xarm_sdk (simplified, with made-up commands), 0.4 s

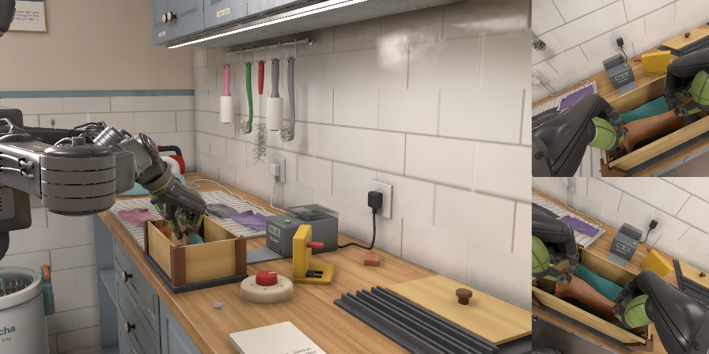R 376 -245 98, 2 27 -96, 99 -15 -2, 0, tips 15 40 123, 18 53 124, 7 45 63, -10 43 56, -22 42 51. L 401 -131 105, 1 -31 -95, -99 15 -6, 0, tips 16 -40 123, 16 -54 124, 7 -45 63, -10 -43 56, -22 -42 51. Base. Camera -85 -1236 406, 56 81 -17, 82 -57 -1
right.set_servo_cartesian([376.3, -245.3, 97.8, -179.0, -15.6, 81.3])
right.set_gripper_position(0)
right.move_thumb(15.2, 39.9, 122.6)
right.move_index(17.8, 53.4, 123.8)
right.move_middle(6.9, 44.9, 62.8)
right.move_ring(-9.7, 43.2, 55.6)
right.move_little(-21.9, 41.8, 50.8)
left.set_servo_cartesian([400.6, -131.3, 105.2, -176.2, -17.8, -100.1])
left.set_gripper_position(0)
left.move_thumb(16.2, -40.5, 123.2)
left.move_index(16.4, -54.3, 124.3)
left.move_middle(6.8, -45.0, 62.6)
left.move_ring(-10.0, -43.3, 55.8)
left.move_little(-21.8, -42.2, 50.7)
base.move(0.0, 0.0, 0.0)

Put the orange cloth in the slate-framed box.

right.set_servo_cartesian([383.7, -246.2, 90.7, -181.5, -15.1, 82.0])
right.move_thumb(16.8, 51.9, 118.0)
right.move_index(19.2, 41.4, 118.6)
right.move_middle(6.8, 44.6, 63.3)
right.move_ring(-10.2, 42.7, 55.7)
right.move_little(-21.3, 41.0, 51.2)
left.set_servo_cartesian([405.4, -131.6, 101.4, -175.6, -18.1, -100.3])
left.move_thumb(16.4, -53.2, 118.2)
left.move_index(18.9, -41.0, 118.8)
left.move_middle(6.7, -44.7, 63.3)
left.move_ring(-10.1, -43.6, 55.6)
left.move_little(-21.1, -41.3, 51.4)
base.move(-0.1, 0.0, 0.0)
